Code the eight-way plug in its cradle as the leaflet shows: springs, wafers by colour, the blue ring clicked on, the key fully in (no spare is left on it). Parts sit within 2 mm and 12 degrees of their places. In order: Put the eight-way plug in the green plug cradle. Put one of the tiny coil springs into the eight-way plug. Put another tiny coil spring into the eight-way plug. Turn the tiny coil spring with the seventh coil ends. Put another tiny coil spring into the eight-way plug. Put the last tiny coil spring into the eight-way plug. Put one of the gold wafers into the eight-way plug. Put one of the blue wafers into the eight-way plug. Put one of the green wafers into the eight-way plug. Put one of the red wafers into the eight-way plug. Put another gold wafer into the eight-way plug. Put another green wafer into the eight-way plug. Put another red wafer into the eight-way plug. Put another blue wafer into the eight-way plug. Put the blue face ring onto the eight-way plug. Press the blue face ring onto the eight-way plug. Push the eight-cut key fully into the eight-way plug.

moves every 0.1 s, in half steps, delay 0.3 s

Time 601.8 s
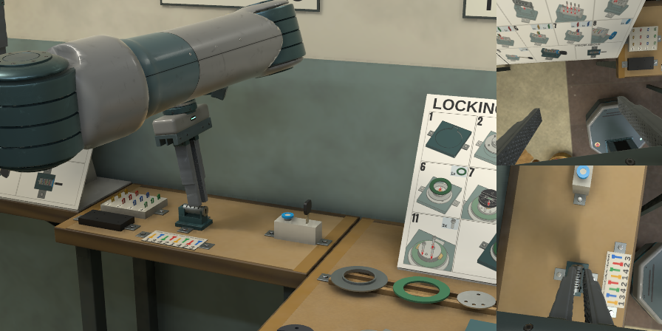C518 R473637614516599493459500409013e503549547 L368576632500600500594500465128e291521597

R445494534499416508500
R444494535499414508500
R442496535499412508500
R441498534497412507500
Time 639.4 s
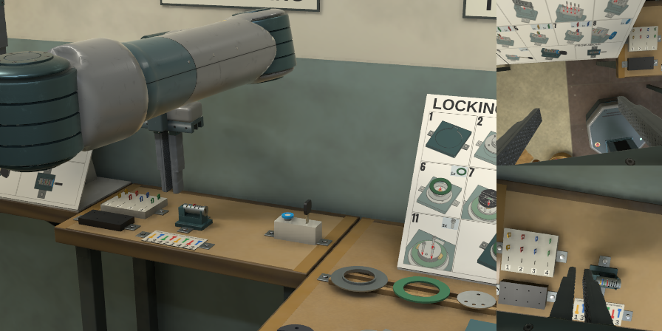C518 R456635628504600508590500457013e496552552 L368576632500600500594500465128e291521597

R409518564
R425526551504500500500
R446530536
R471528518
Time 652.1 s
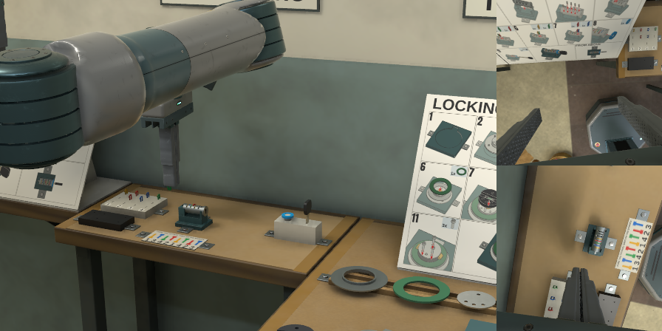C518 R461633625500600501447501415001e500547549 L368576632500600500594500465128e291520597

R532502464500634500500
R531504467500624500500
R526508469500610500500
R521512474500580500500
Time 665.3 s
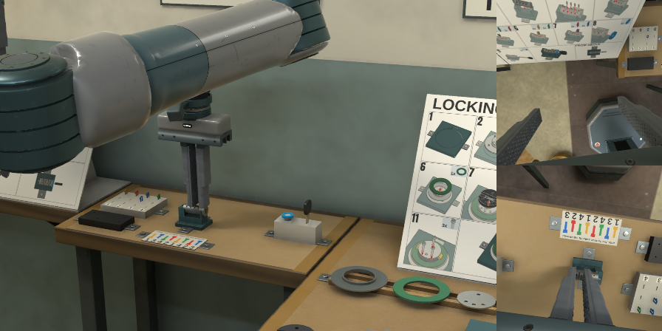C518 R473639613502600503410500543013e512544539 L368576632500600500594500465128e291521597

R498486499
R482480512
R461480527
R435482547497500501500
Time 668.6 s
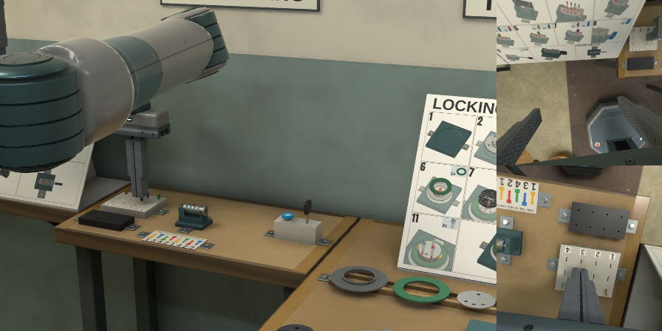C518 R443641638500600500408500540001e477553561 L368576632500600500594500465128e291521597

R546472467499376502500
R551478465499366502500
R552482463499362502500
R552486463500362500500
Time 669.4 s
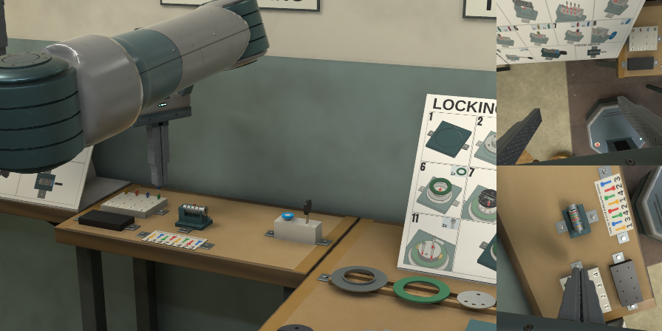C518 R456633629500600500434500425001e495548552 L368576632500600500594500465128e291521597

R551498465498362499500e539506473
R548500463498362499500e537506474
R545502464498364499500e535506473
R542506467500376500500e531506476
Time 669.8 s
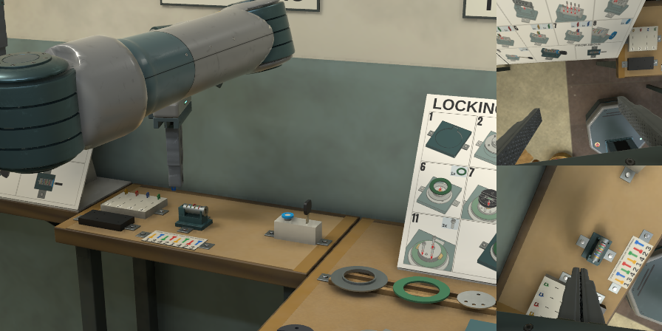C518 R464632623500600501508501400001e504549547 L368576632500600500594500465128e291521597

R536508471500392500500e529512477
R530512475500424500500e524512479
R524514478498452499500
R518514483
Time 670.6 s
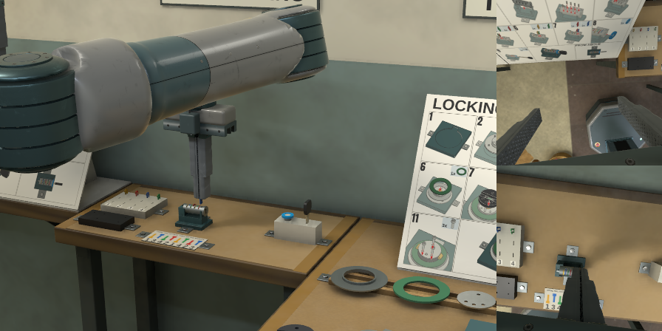C518 R475636615500600499590500456001e512551539 L368576632500600500594500465128e291521597

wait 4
R500502500
R500506500
R500508500
hold
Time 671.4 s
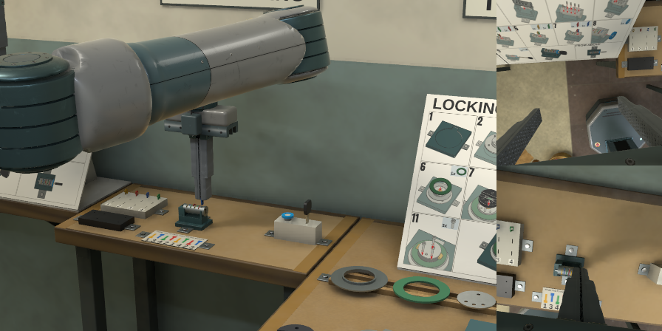C518 R476636615500600500590500457001e513551539 L368576632500600500594500465128e291521597

R498502499
R496502500
R494502500
R494502500
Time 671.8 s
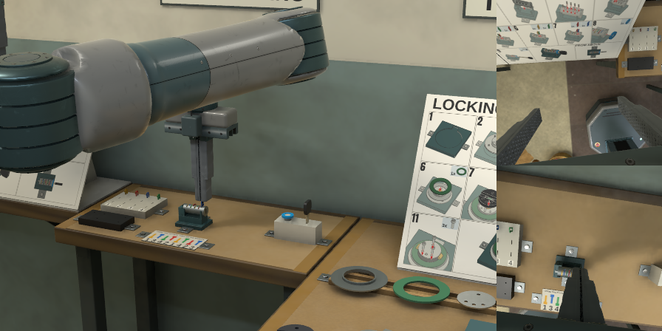C518 R476637615500600500590500457001e512551540 L368576632500600500594500465128e291521597

R496500498
R499500497
hold
hold
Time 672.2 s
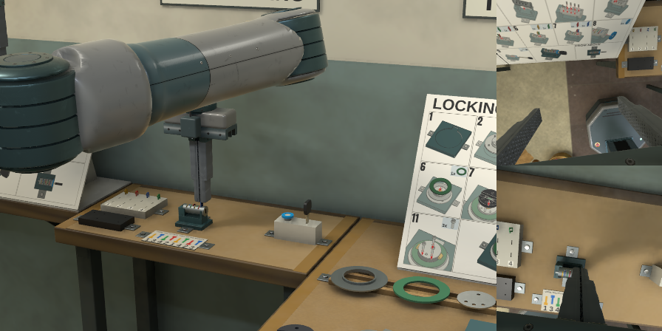C518 R475637615500600500590500457001e512552540 L368576632500600500594500465128e291521597

hold
R502500496494500504500
R500500496486500507500
R500500496478500511500
R499500497476500510500
R499502497481500509500
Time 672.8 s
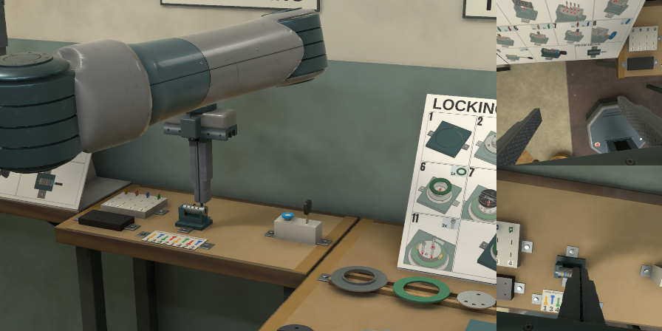C518 R475637615499600498590500457001e511553541 L368576632500600500594500465128e291521597

R499504497
R499504497502500501500
R499502497513500495500
R498500495519500491500
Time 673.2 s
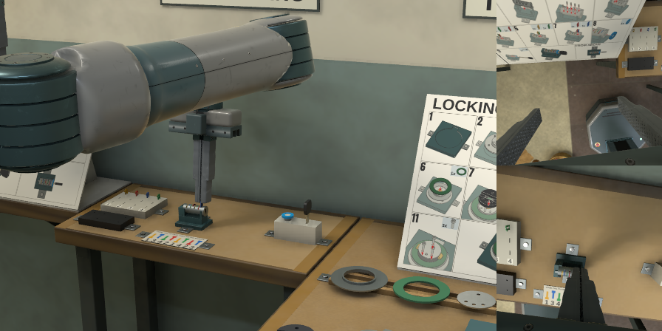C518 R475638615493599486590500457001e506555545 L368576632500600500594500465128e291521597

R498498495522500489500
R498498495516500493500
hold
hold
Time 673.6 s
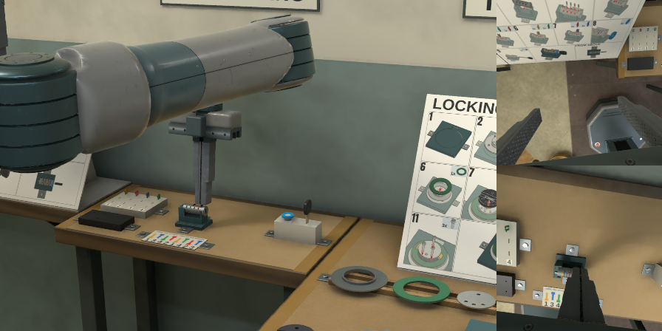C518 R475638615497600492590500457001e510554542 L368576632500600500594500465128e291521597

hold
hold
R499500497
R501502498497500501512
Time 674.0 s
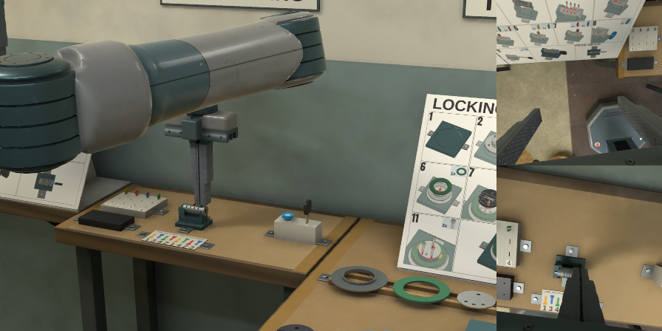C518 R475638615499600498590500457001e512553540 L368576632500600500594500465128e291521597

hold
R501500498497500501500
hold
hold
R501492498
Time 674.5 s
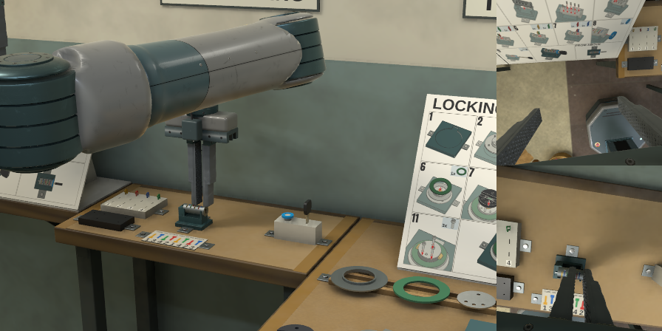C518 R475639615498600496590500457013e511553541 L368576632500600500594500465128e291521597

R501486498500502500500
R499482497500512500500
R497482497500528500500
R493486495499550497500
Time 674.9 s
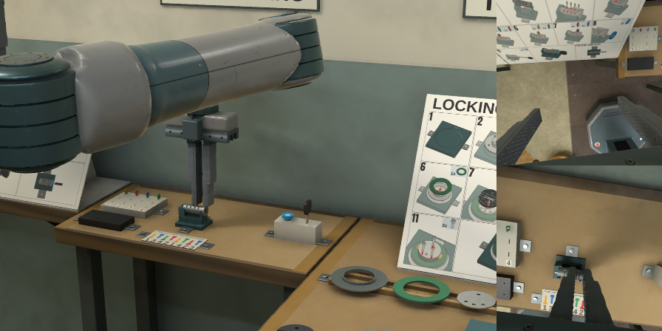C518 R475638615498600496590500457013e511553541 L368576632500600500594500465128e291521597

R489486495497570497511
R484488496497584497500e487486510
R484490498497590497500
R484494498498594495500
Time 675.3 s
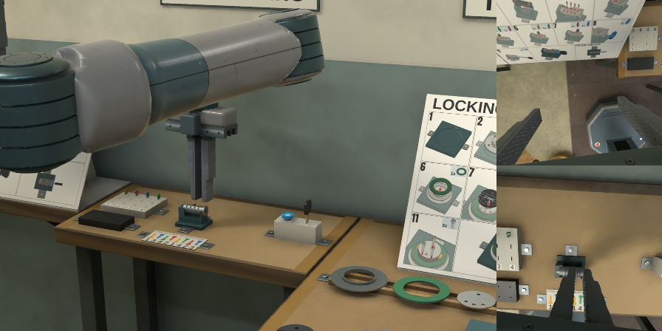C518 R475636615498600496581499441013e511552541 L368576632500600500594500465128e291521597

R484502498498594495500
R485506500497594497500
R486508503497592497500
R488508504497592497500
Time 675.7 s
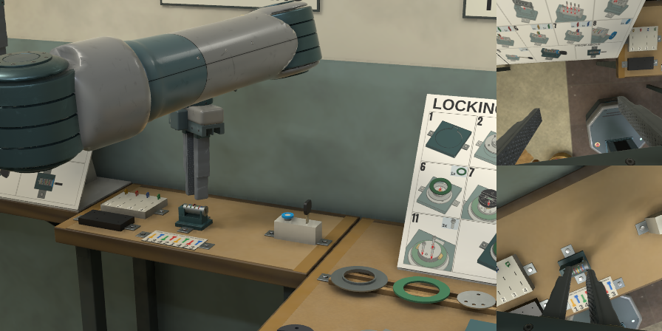C518 R472635615498600495541496409024e509549542 L368576632500600500594500465128e291521597

R490508504497588497500
R494508504497576497500
R497508503499558497500
R497506501499534497500
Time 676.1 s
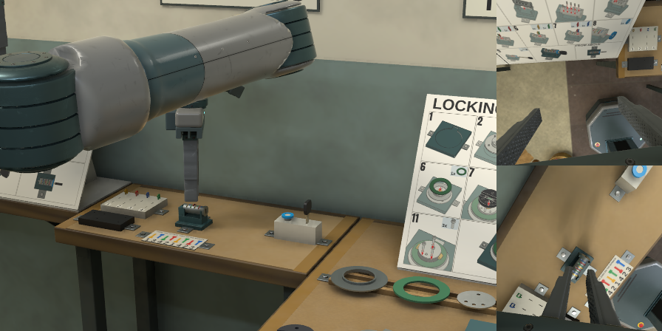C518 R469636615498600494489494401024e507550544 L368576632500600500594500465128e291521597

R498502499500516500500
hold
hold
hold
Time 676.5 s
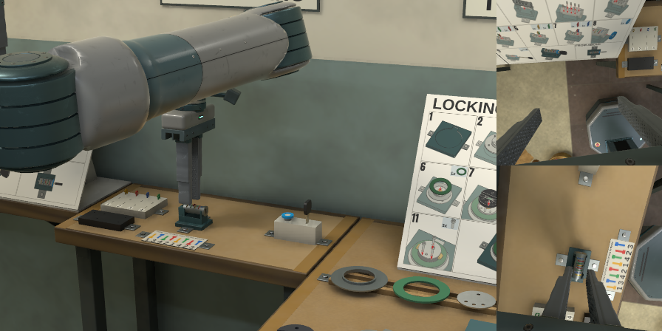C518 R469638616497600494458493409024e506550545 L368576632500600500594500465128e291521597

R502502496
R502508496
R500510496
R500508496
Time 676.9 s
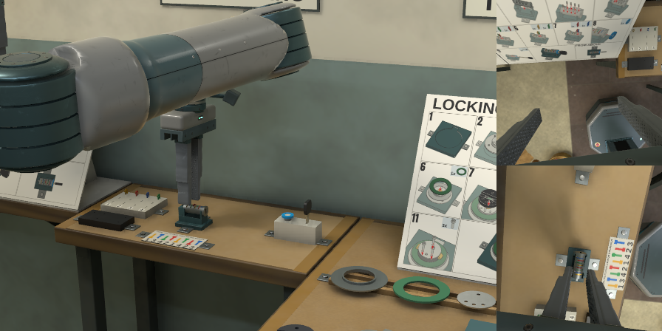C518 R469638616497600494457493410024e506551545 L368576632500600500594500465128e291521597

hold
R499500493
R499498493
R499498491
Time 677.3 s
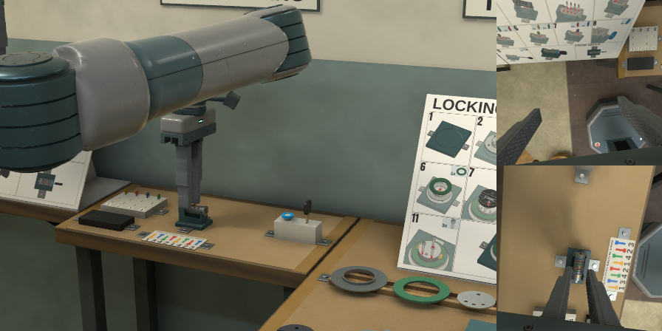C518 R469640616497600494457493410024e506551545 L368576632500600500594500465128e291521597

Re497496503
R500498496
hold
hold
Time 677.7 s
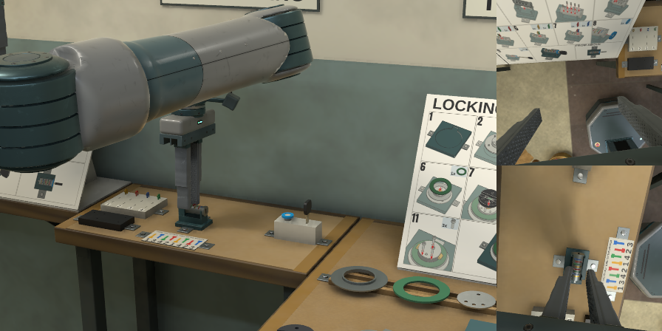C518 R468640615497600494457493410024e507551544 L368576632500600500594500465128e291521597

hold
hold
R500496500
R502494501
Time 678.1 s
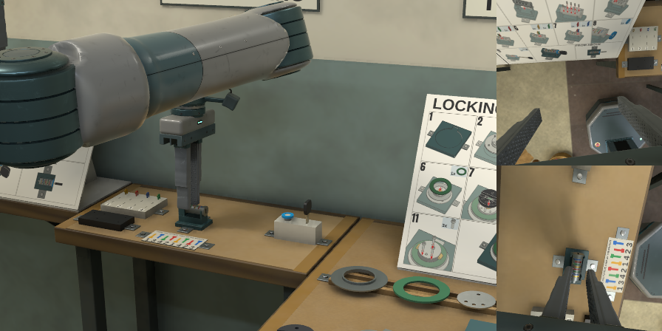C518 R468640615497600494457493410024e507550544 L368576632500600500594500465128e291520597

R502486501
R504478500501500498500
R518466494498500495500
R537456485495500487510
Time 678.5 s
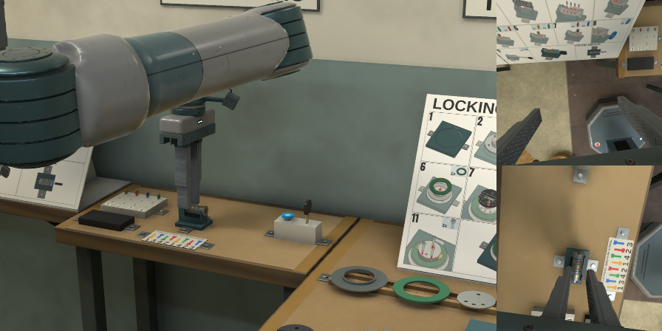C518 R468639615497600494457493410024e506550545 L368576632500600500594500465128e291520597

R567454474491500475500
R592456465486498460500
R610464459483498452500
R617472457481498447500
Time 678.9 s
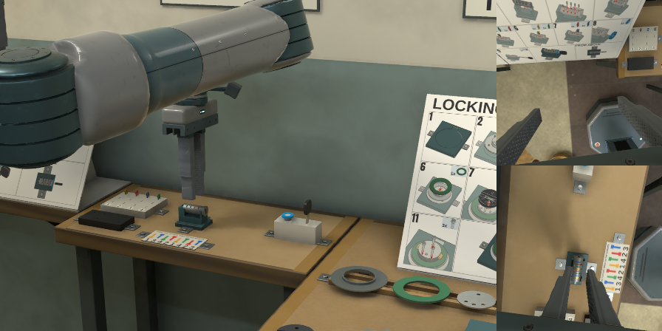C518 R473633614503600492457494410034e507546544 L368576632500600500594500465128e291520597

R619482458481498447500
R619490458481498447500
R615500457481498447500e476498516
R610508459484498450500
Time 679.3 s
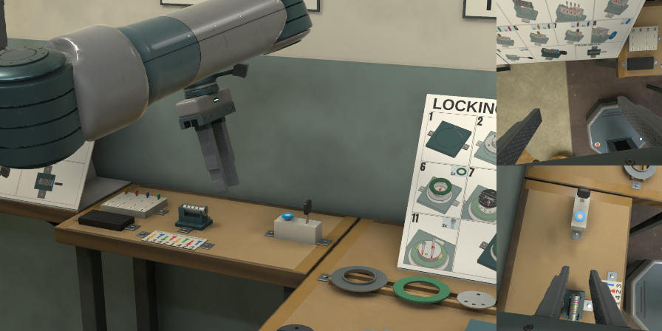C518 R492628607531593482457497410034e505540545 L368576632500600500594500465128e291520597

R590516466487498462500
R567522474
R540518482
hold
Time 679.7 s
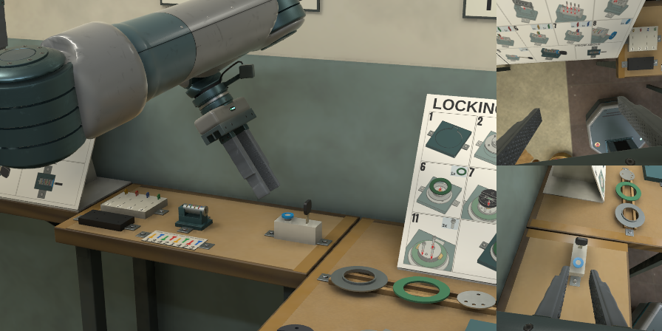C518 R510630601555579474457500410034e503540546 L368576632500600500594500465128e291520597

hold
hold
hold
R503510497500500500497
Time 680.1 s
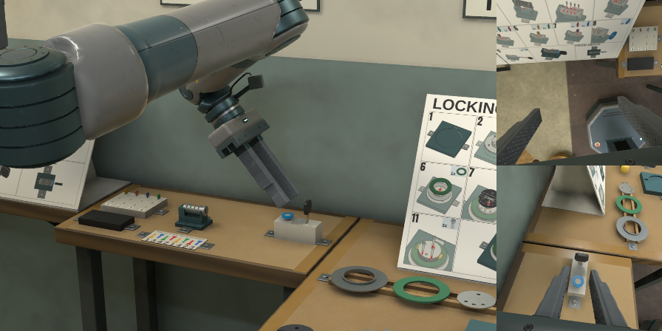C518 R515632599558577473457500410034e504541546 L368576632500600500594500465128e291520597

R507522494500500500497
R509530493
R507528494
R504518495
hold
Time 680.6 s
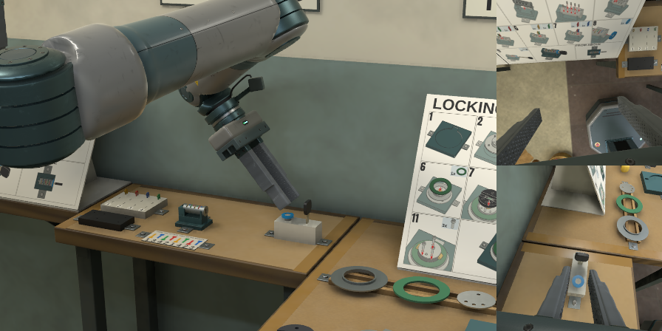C518 R516634598558577472457500410031e504543546 L368576632500600500594500465128e291520597

hold
R501500498500500500469
hold
R501498498
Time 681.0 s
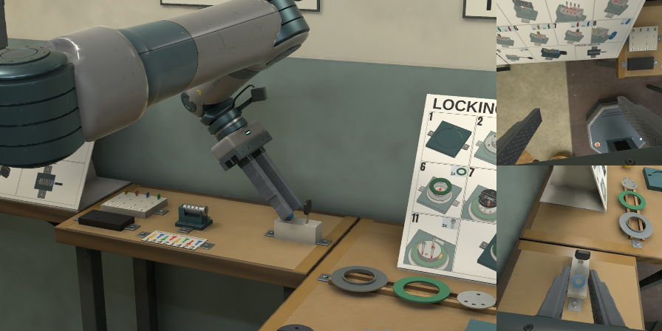C518 R517637598558577473457500410031e504545546 L368576632500600500594500465128e291520597

hold
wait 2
R499492497
R499486497
R499478497
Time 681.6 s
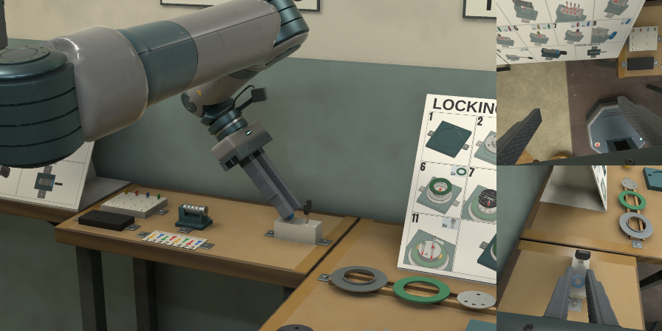C518 R517638598558577472457500410021e504545546 L368576632500600500594500465128e291520597

R499474497
R488470502504500506500
R476472505507502514500
R461484510516502535500
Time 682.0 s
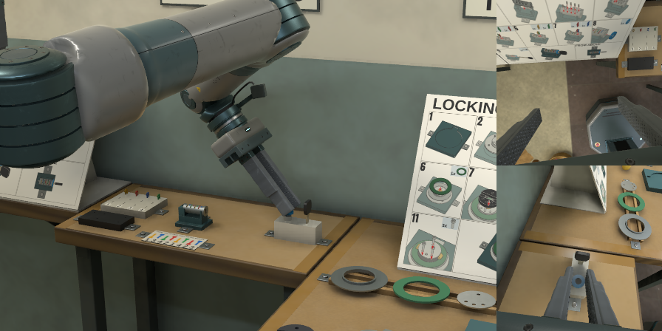C518 R516635598558577473457500409021e505543546 L368576632500600500594500465128e291520597

R452498512525500554500
R446510515534500570500
R444516516537500578500
R441520517537500582500
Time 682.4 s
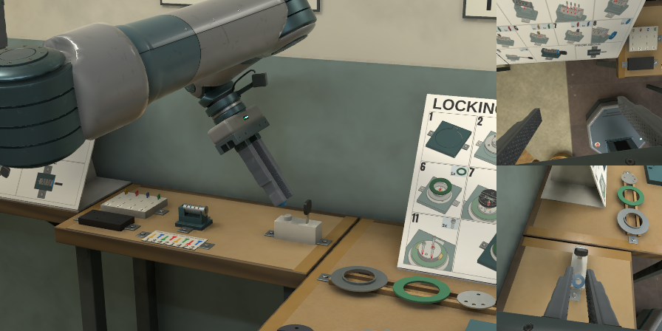C518 R511632600545586478457500410021e510540541 L368576632500600500594500465128e291520597

R438522520537500582500
R437522522539500583500e573576411
R437524522540500581500e560588417
R437524522540500581500e548602420
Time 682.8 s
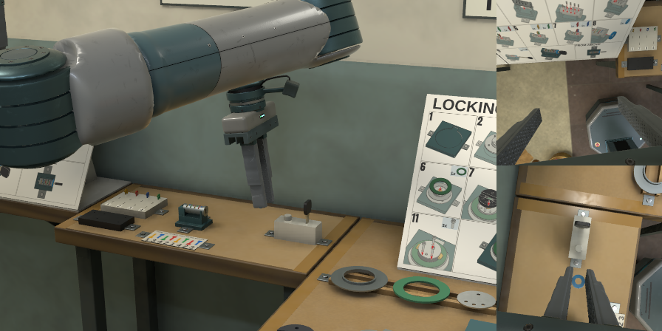C518 R501636603503600498457499410021e525546525 L368576632500600500594500465128e291520597

R437524522540502581500e534618428
R440524521537502578500e518624440
R444522520535502573500e503624456
R449520520526502552500
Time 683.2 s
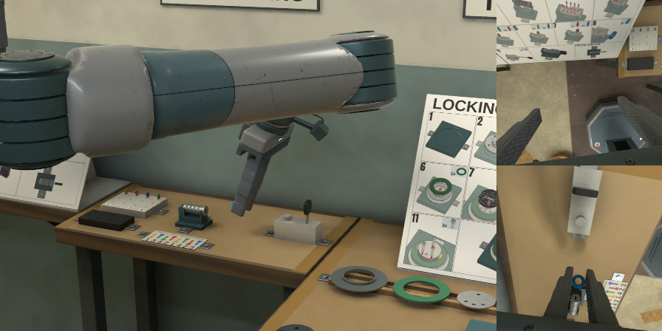C518 R490640607458589519458500409021e534561512 L368576632500600500594500465128e291520597

R452514521518502531500
R463506515
R480502507502500505500
hold
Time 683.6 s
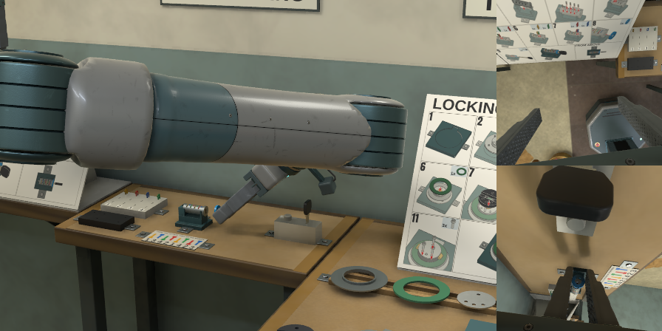C518 R482643610432566532457500410021e534577506 L368576632500600500594500465128e291520597

hold
hold
hold
R496498500
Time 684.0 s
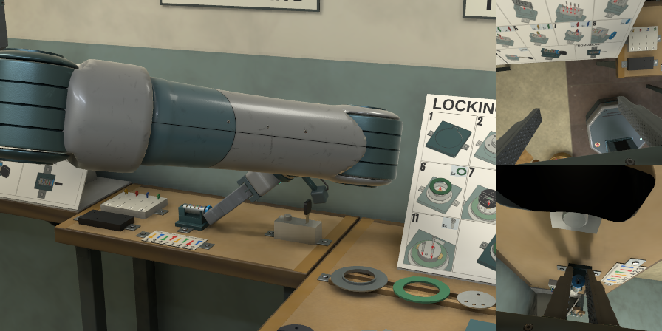C518 R479644612431564533457500410021e534579507 L368576632500600500594500465128e291520597

R493498501
R490498502
R491498501
R491498501
R493498501
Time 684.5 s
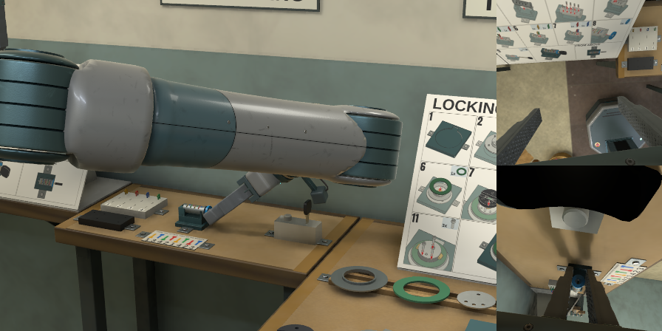C518 R479644612431564533457500410021e533579507 L368576632500600500594500465128e291520597

hold
hold
R496498500501500498510
R496498500501500498507
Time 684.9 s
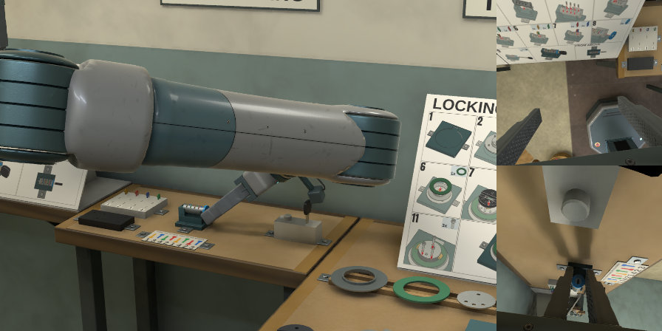C518 R478644612431564533457500410021e533579508 L368576632500600500594500465128e291520597

hold
hold
R506498496
R515496491
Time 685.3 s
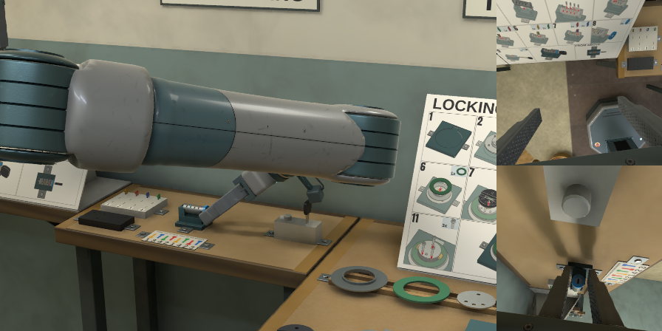C518 R477644613431564533457500410028e533579508 L368576632500600500594500465128e291520597

R520496489
hold
hold
hold
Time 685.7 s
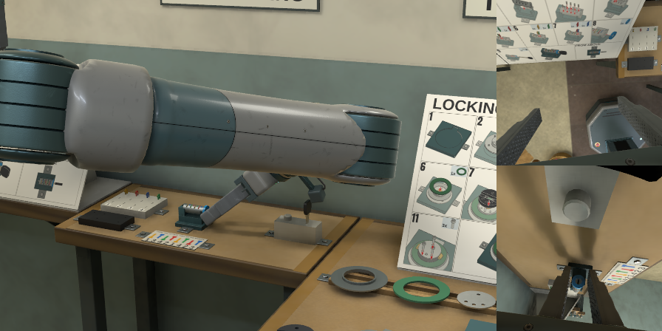C518 R479644612431565533457500410028e534579507 L368576632500600500594500465128e291520597

hold
R499498497500500500472
hold
hold
hold
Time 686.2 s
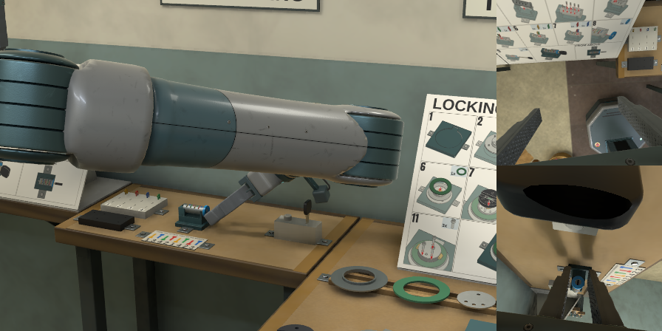C518 R480644611431564533457500410028e534579506 L368576632500600500594500465128e291520597

R496498498
R493498501
R490498502
R487498505
R485498505
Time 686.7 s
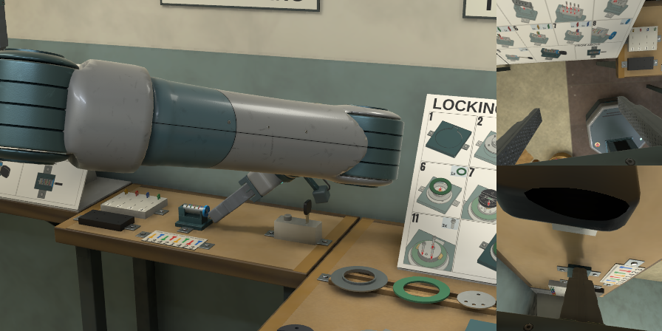C518 R480644611431564533457500410000e534579506 L368576632500600500594500465128e291520597

R482500506
R480500507
R475500509
R475500509
